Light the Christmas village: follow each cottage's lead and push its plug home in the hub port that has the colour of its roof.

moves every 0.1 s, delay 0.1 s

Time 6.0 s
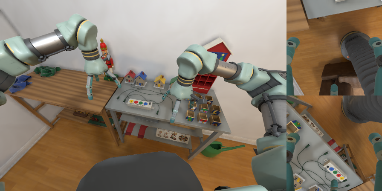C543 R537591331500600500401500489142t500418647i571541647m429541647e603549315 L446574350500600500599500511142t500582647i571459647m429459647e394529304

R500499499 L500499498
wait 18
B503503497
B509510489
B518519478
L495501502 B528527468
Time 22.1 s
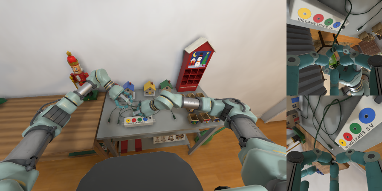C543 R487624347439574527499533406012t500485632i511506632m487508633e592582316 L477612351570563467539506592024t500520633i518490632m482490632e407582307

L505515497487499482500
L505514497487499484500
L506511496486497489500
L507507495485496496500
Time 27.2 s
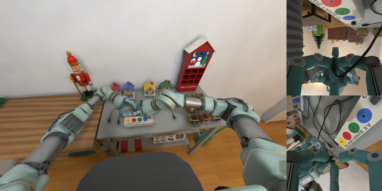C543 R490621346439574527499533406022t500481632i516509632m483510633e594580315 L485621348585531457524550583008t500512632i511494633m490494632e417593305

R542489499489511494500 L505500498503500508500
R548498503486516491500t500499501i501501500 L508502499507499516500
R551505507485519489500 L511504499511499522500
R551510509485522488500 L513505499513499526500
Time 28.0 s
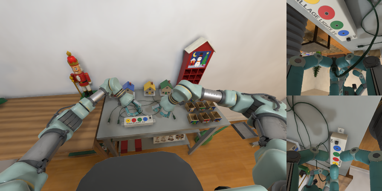C543 R524623349467592522463509407024t500480633i517510632m483510633e608569309 L491626348562571468504538592008t500512632i511494633m490494632e416589308

R549515511486524487500 L515507498514500528500
R549514511486524487500 L515507499514500528500
R547514511486524487500 L515508499514500527500
R539511509489520489500 L514508499513499526500
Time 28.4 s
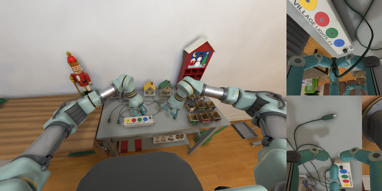C543 R543629354487599511437501422024t500480633i517510632m483510633e609566309 L496629349532593483493520598008t500512632i511494633m490494632e423581313

R527507506492514492500 L513510498512499523500
R514503502496507495500 L509514498509500517500
R505500500 L504518498505500510500
L500517498
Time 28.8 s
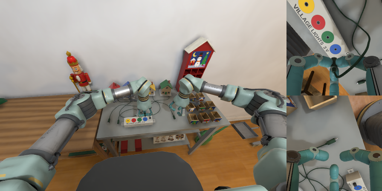C543 R555633356499600500423500436024t500480633i517510632m483510633e608565310 L500634349504600498489503599008t500512632i511494633m490494632e435574317

L499513499
L499507499
hold
hold
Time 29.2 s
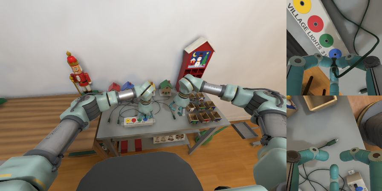C543 R555633356500600500423500437024t500480633i517510632m483510633e608565310 L500640350500600499489501599008t500512632i511494633m490494632e438577316

hold
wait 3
L498499499
L498499500
hold
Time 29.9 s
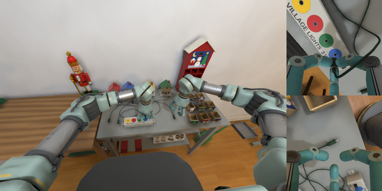C543 R555633356500600500423500436024t500480633i517510632m483510633e608565310 L500640350500600499489501599008t500512632i511494633m490494632e438577316

hold
hold
L499499499t500492495i489506492m510506493
L500501499501500501500t500489492i485509487m515509488
L500503499i484509487
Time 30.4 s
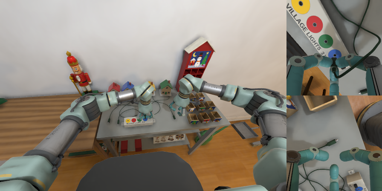C543 R555633356500600500423500436024t500480633i517510632m483510633e608565310 L500640350500600499489501599008t500512632i511494633m490494632e438577316

L500504499t500489492
L500505499
L499505499
L499505499
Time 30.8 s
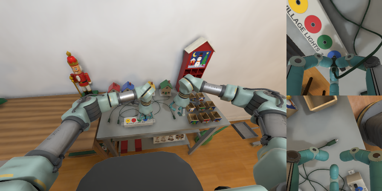C543 R555633356500600500423500436024t500480633i517510632m483510633e608565310 L500642350499600500489500599008t500512632i511494632m490494632e439578316

L499505499
L499506498t500487491i482510485m517510486
L499507498t500486490i481511483m519511484
L500508498t500484488i479512481m520512481e502501499
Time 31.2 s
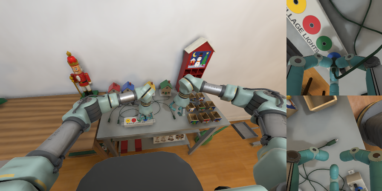C543 R555633356500600500423500436024t500480633i517510632m483510633e608565310 L500643350499600500489500599008t500512632i511494632m490494632e439579316

L500510498
L499509498
L499509498
L499510498
